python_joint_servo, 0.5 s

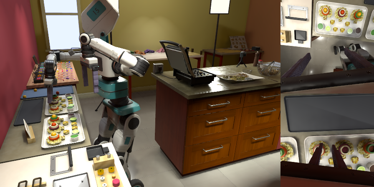R joints 91 31 -91 104 -96 90 -82, 460 -115 79, 11 -5 -99, -43 -90 0, 33. L joints 129 72 -93 115 -63 115 -131, 330 340 277, 0 0 -100, 0 -100 0, 128. Torso joints 367. Base. Camera 749 1414 648, -54 -77 -34, -82 57 0
right.servo_j([1.597, 0.543, -1.587, 1.821, -1.669, 1.576, -1.423])
right.gripper.move(0.033)
left.servo_j([2.251, 1.259, -1.629, 2.011, -1.102, 2.001, -2.290])
left.gripper.move(0.128)
torso.move(0.367)
base.move(0.000, 0.000, 0.000)

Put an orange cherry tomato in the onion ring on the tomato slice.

right.servo_j([1.600, 0.823, -1.580, 1.783, -1.693, 1.552, -1.783])
right.gripper.move(0.032)
